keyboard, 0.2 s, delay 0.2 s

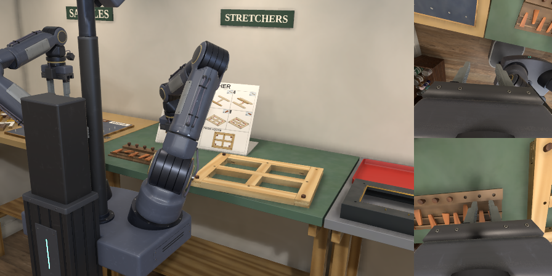R -103 498 1483, 9 98 15, 88 -1 -48, 26. L -546 320 1503, 0 100 0, 92 0 -39, 59. Base. Camera 560, 1 30 95, 100 -2 0

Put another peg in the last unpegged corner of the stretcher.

R> a24 f11 w20
